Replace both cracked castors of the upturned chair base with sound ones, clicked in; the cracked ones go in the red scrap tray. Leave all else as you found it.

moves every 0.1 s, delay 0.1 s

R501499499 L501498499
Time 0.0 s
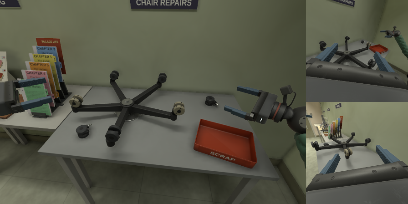C536 R577582372426507567564473572110e644657241 L412564359581507558557512419110e333631229 E515536

B500502500
B499509501
B498518501
B497527501
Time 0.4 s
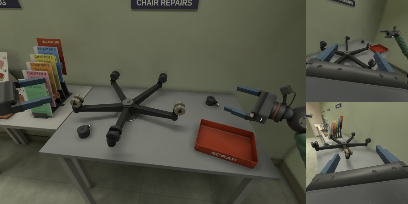C536 R576582372426507567564473572110e642657242 L412564359581507558557512419110e331630229 E515536

B496536502
R497498499 L497500499 B495543503
B494549503
B493556503
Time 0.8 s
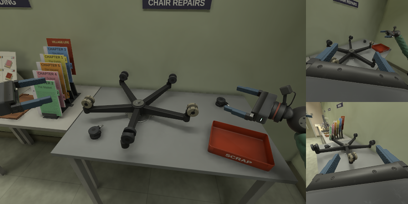C536 R576582372426507567564473572110e643657241 L412564359581507558557512419110e332631229 E515536

B493558503
B493562503
B493561503
B493562504
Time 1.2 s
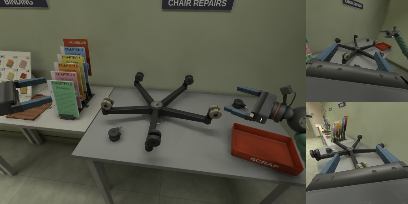C536 R577582372426507567564473572110e643657241 L412564359581507558557512419110e333630229 E515536

B494559504
B494556503
B494550503
B495545503
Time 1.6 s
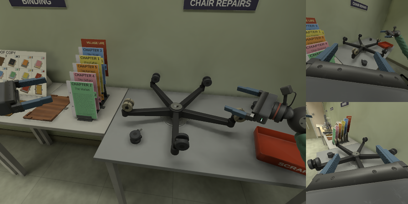C536 R577582372427507567564473572110e644657241 L412564359581507558557512419110e333630229 E515536

B496536502
B497528501
B497520501
B499511501
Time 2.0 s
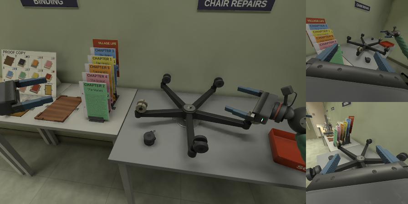C536 R578582372427507567564473572110e645657241 L413564359581507558557512419110e333630229 E515536

hold
hold
hold
hold
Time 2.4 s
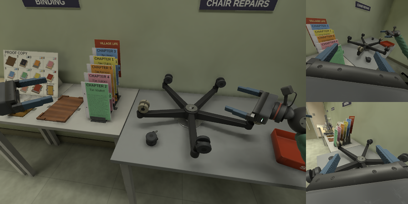C536 R577582372427507567564473572110e643657241 L412564359581507558557512419110e332630229 E515536

hold
hold
hold
hold
